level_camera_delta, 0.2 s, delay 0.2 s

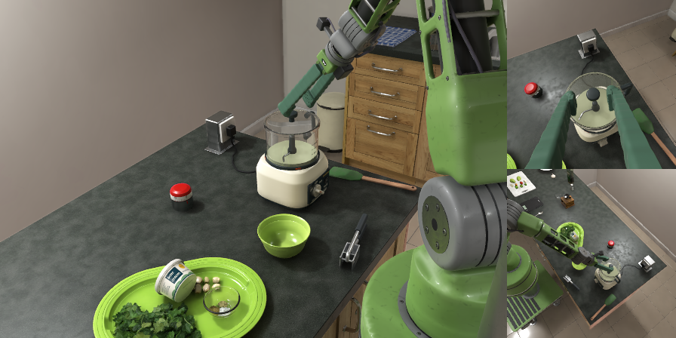R 90 545 1206, -38 76 52, 80 0 60, 62. Camera 1733, -3 53 85, 100 5 0

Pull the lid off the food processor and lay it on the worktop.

R495521512500501500492
